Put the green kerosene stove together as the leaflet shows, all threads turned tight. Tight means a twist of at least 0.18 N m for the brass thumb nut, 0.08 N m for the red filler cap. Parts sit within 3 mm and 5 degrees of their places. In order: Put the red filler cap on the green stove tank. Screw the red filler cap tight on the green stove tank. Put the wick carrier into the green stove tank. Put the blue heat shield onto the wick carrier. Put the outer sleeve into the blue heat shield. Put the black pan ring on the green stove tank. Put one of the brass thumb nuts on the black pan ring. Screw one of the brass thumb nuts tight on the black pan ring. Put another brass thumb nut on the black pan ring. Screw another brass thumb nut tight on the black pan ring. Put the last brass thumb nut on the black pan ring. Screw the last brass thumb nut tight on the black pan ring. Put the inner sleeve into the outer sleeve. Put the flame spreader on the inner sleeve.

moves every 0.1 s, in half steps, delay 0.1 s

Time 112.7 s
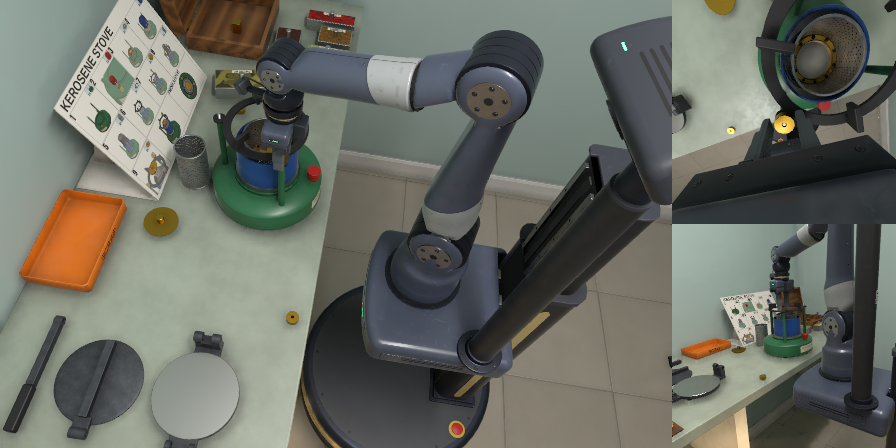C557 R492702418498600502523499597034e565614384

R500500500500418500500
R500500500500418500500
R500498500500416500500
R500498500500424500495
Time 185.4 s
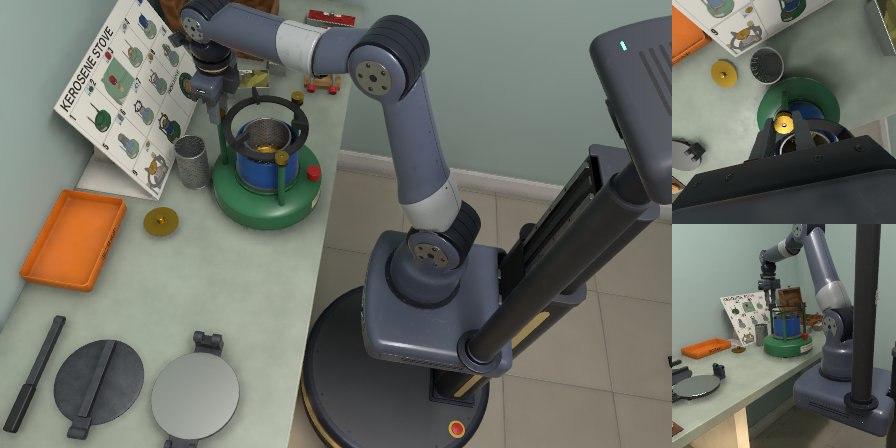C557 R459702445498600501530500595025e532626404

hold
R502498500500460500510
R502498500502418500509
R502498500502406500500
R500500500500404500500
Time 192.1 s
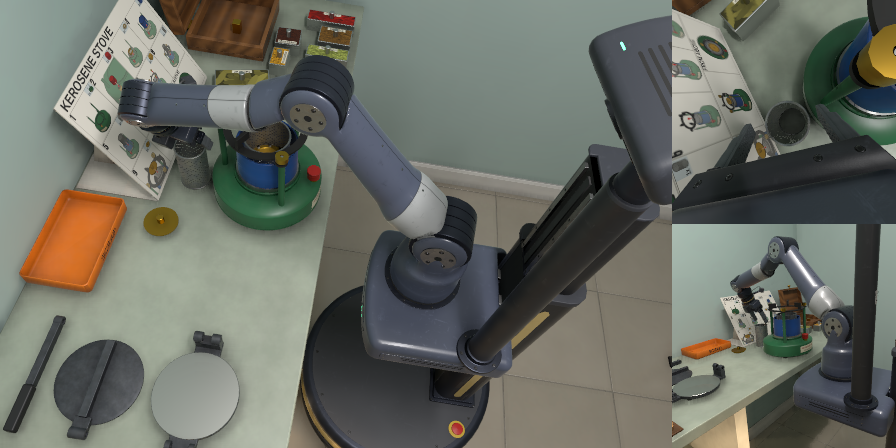C557 R440723448515588546594502465090e507642400

R504524501
R504528501
R502524500500500500496
R502514500
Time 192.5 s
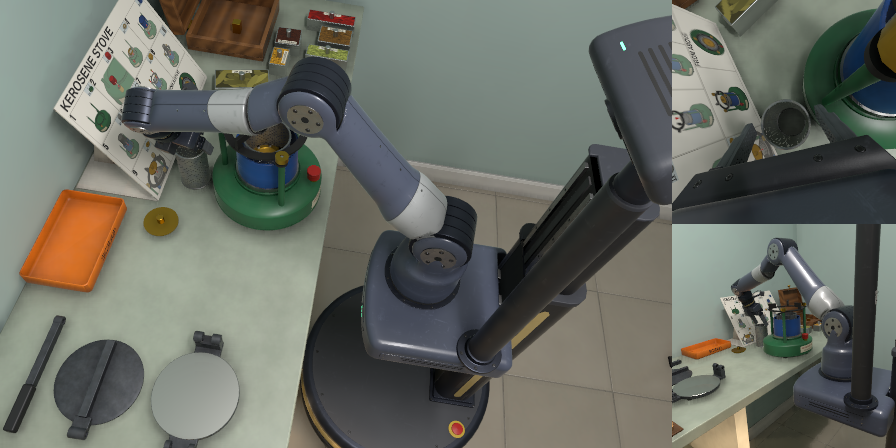C557 R440728448515588546594502466082e506643400

R502504500500500500496
hold
R502498500500500502496
hold
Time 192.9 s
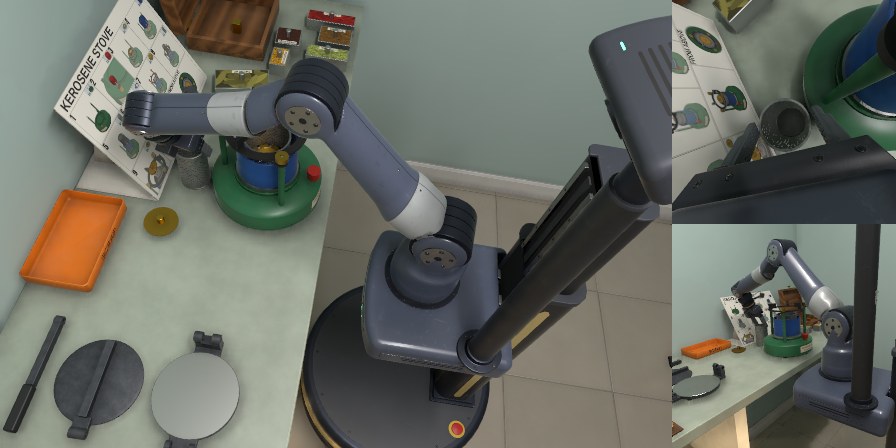C557 R440730448515588546594502466074e505644400

R502498500500500500496
hold
R502498498500500500496
hold
hold
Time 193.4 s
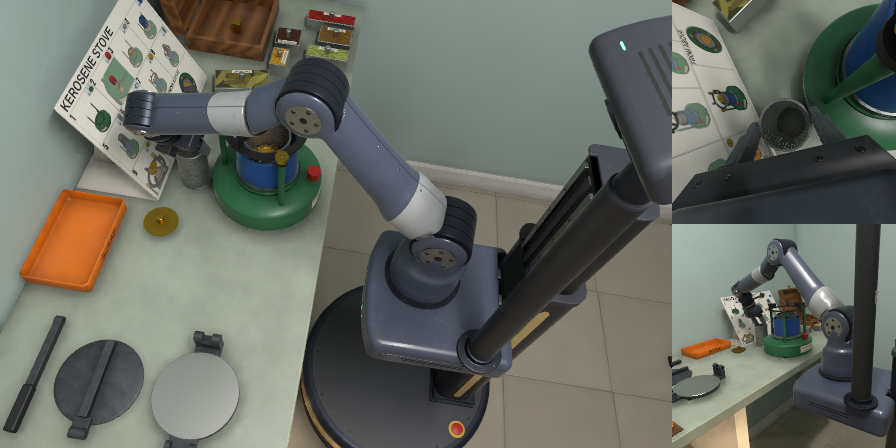C557 R440730448515588546594502466071e506644400

R502498500
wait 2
R502484500
R498468502
R487444508
R478422512
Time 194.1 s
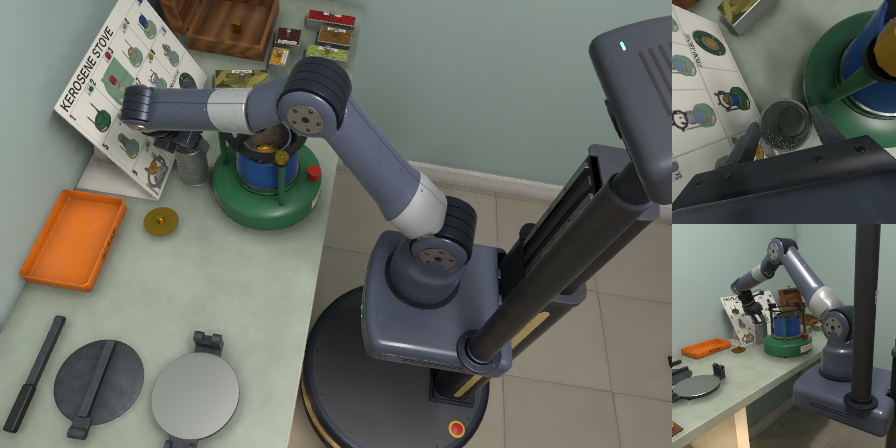C557 R440725448515588545594502466071e506643400

R471412515
R469420517
R475442514
R487464508
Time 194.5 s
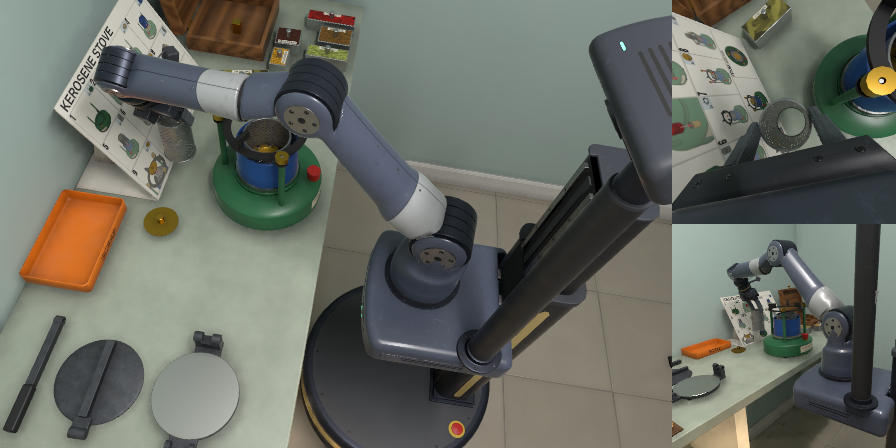C557 R433707451515588545594502466071e505644401

R495482503
R500492502
hold
hold
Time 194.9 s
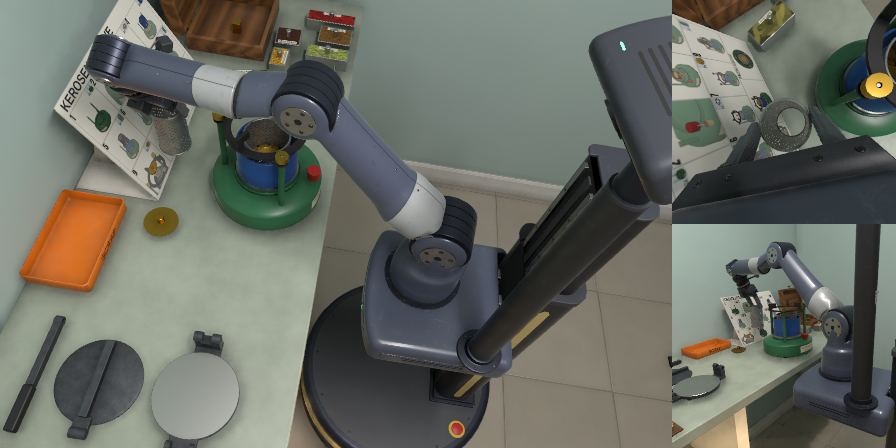C557 R432704452515588545594502466071e504646401

hold
B498493500
B495482500
B492469501
B490458501
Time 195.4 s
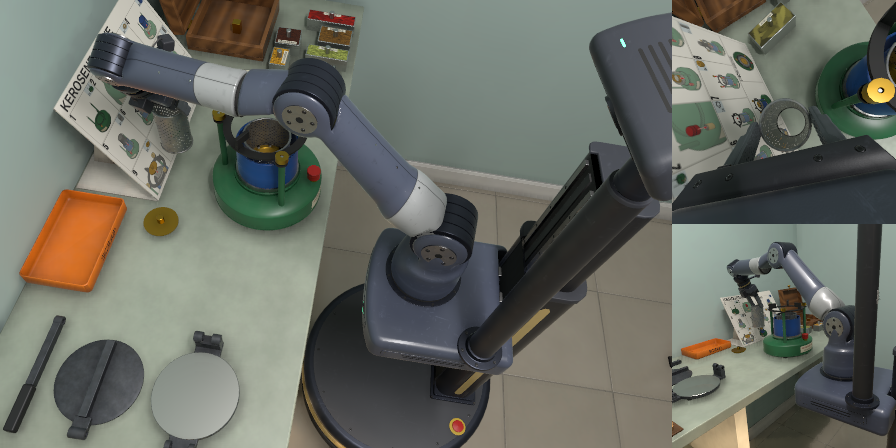C557 R433704454515588546594502466071e505646405

B488450500
B486444500
B485441501
B485440501
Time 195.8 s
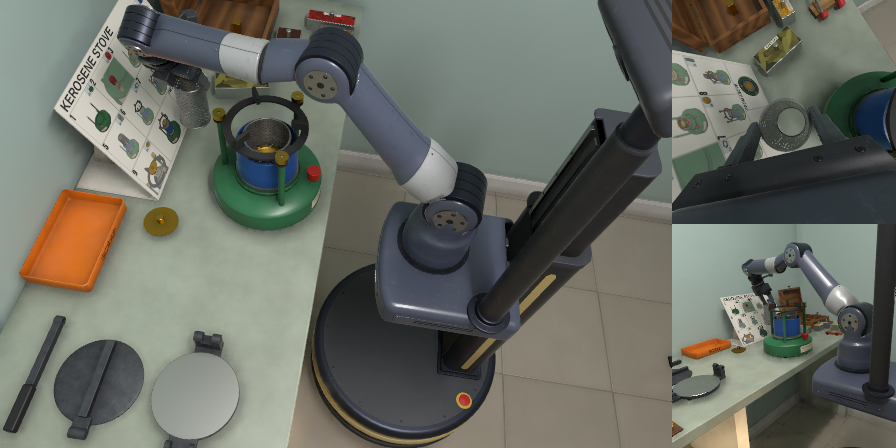C557 R441704475515588546594502466071e513646425

B485442501
B487448501
B489455501
B491466500
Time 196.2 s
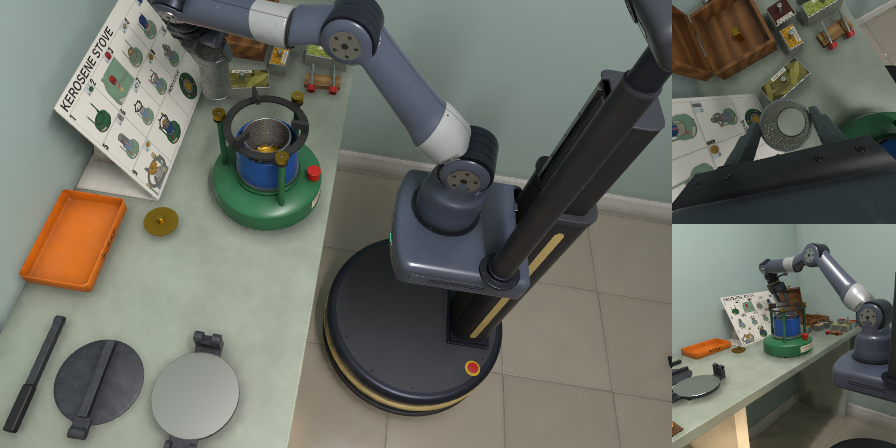C557 R451704499515588545594502466071e523646449

B494478500
B498491500
hold
hold
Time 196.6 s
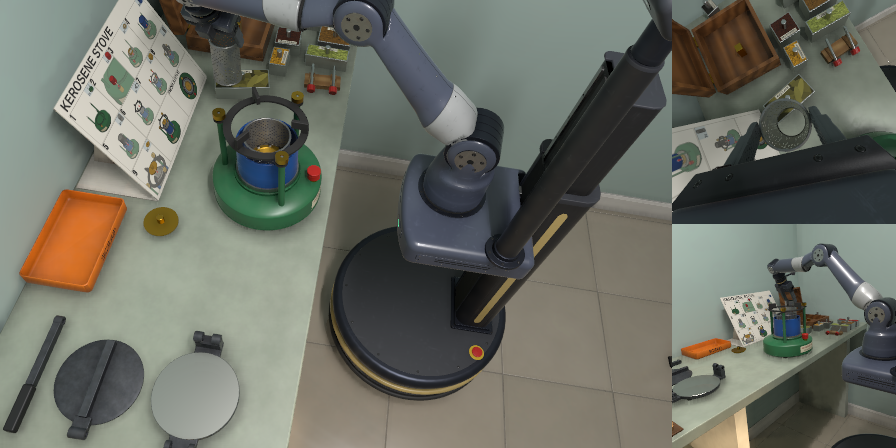C557 R455704509514588545594502466071e527646459

hold
hold
R502486500
R502470498
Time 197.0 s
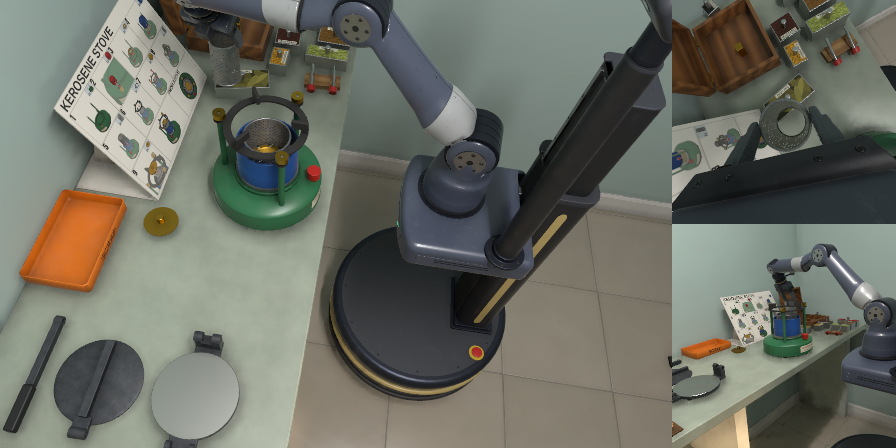C557 R455704508515588546594502466071e527646458

R502444498
R502420498
R505406495498496500500
R511400484496488499500
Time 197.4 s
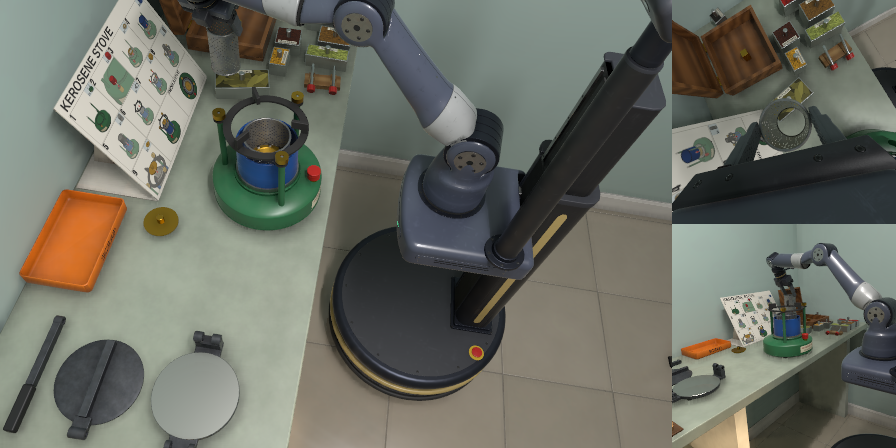C557 R455693508514588545594502466071e527645458

R518408463492474499500
R528418442488458498500
R535442425484446497500
R539460413484438499500
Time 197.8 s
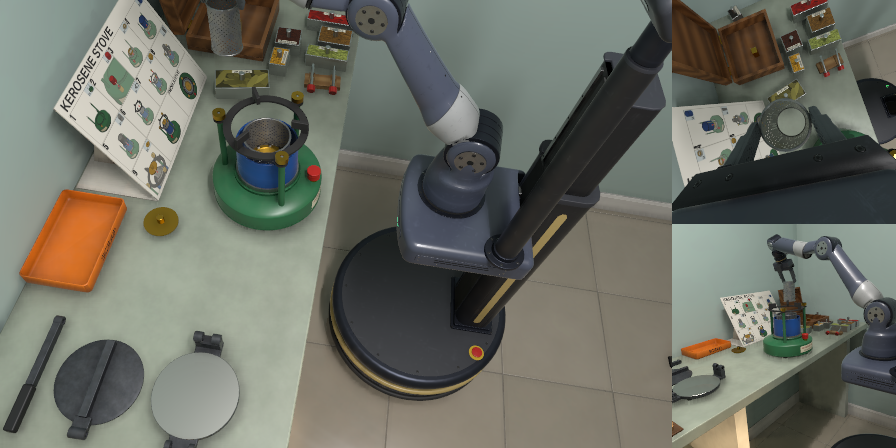C557 R458673500507590542599499485071e535637454

R542468406486432502500
R545472402489430502500
R542474406493430503500
R542474404495430505500
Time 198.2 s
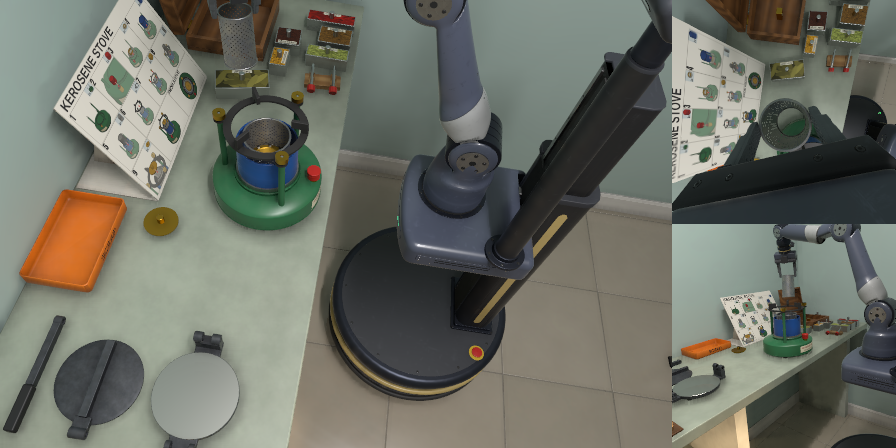C557 R467666480488594533594500535071e556622446

R542474404499430508500
R542474408502432511500
R542484408506432513500
R539498411508434513500
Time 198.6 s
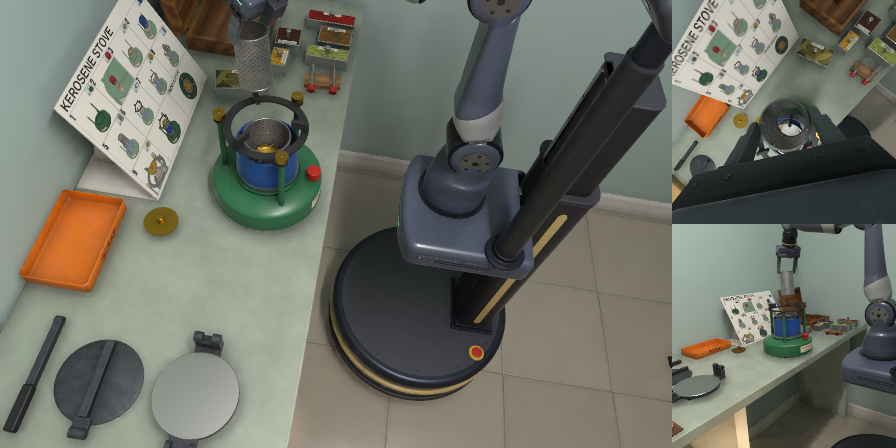C557 R476661459468592521563504578071e578615440

R530522432509450510500
R520542453507466507500
R512558474503482505500
R508564487502490502500
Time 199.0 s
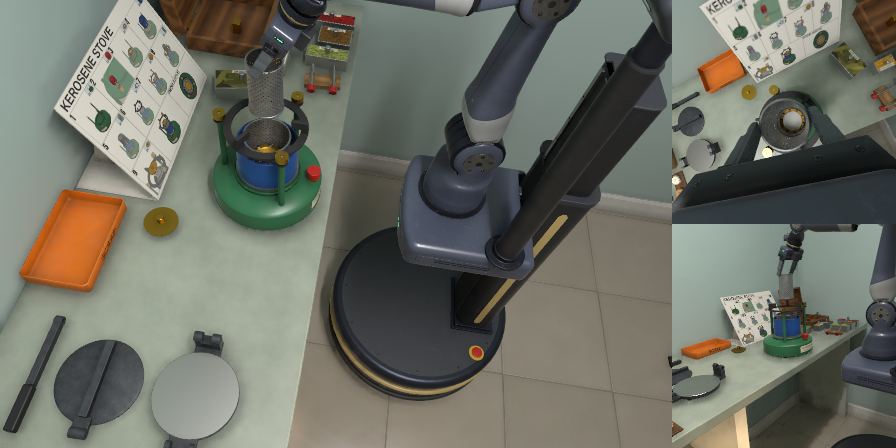C557 R482665443454588512528501596071e593614439

R502568498
R500568502
R500568502
R502566500
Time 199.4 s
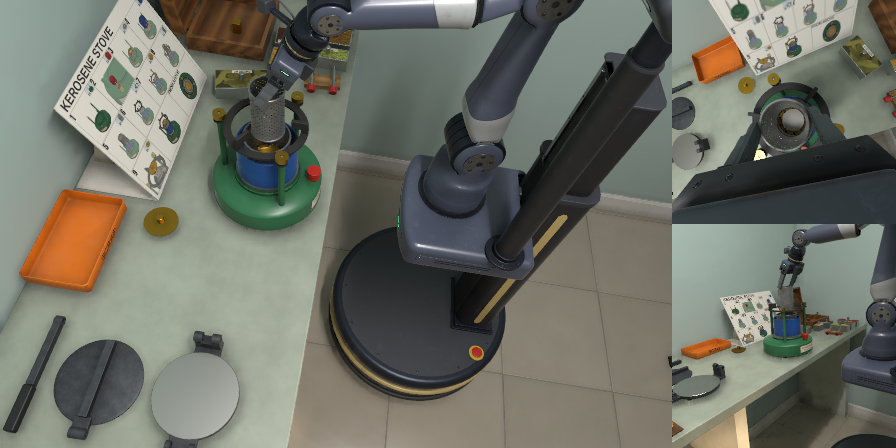C557 R483680442453587511524501597071e593614439

R502568500
R500564500
R500550502
R502532502
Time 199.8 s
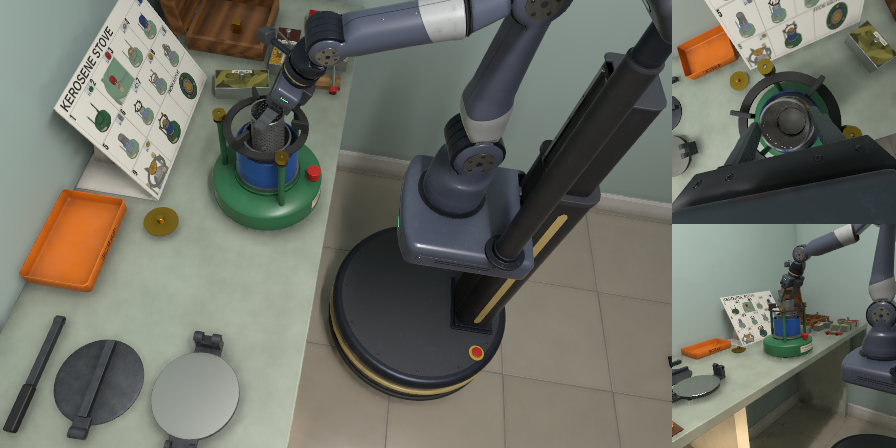C557 R482695442453587511524501597071e588614439

R502516500
hold
hold
R502498502
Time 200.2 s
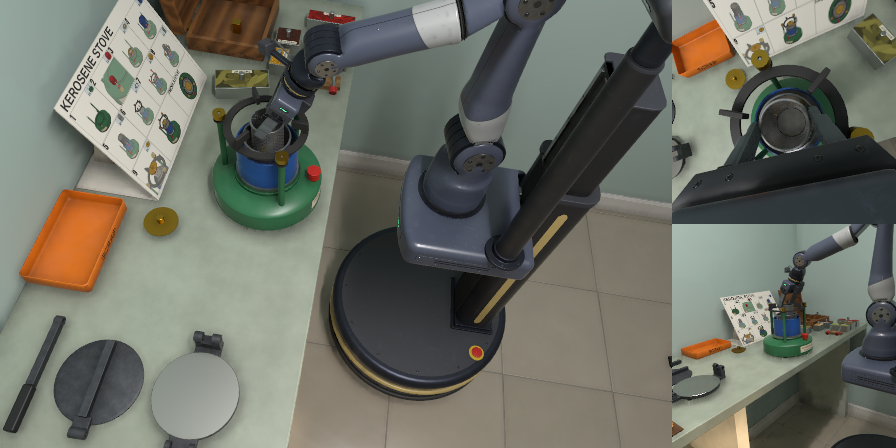C557 R482700441453587511524501597071e586614439

hold
R500504500500500502500
R500512500
R500518500
R500520500
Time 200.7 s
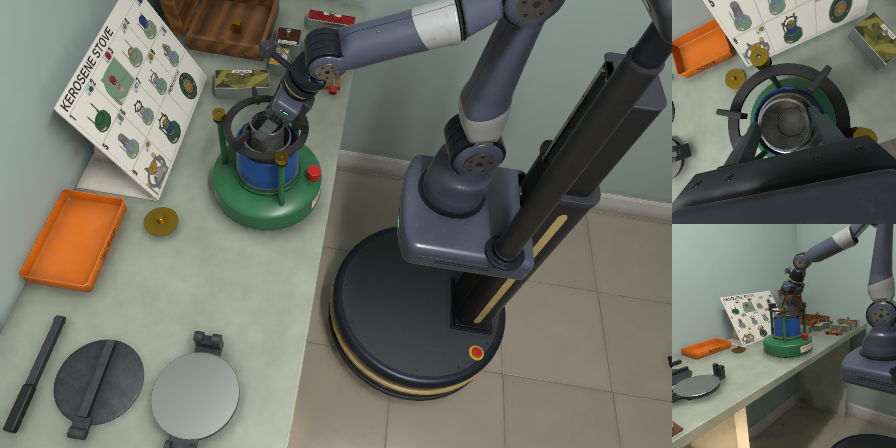C557 R482702441452587511524501597071e586614439

R500520500
R500518502
R500516502
R502512500
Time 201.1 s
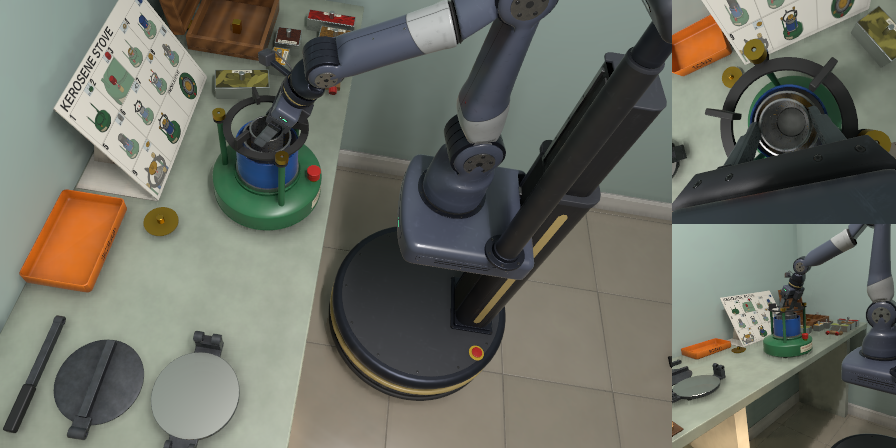C557 R482706441452587511524501597071e584614439

R502506500
hold
hold
R502502500500500500511
hold
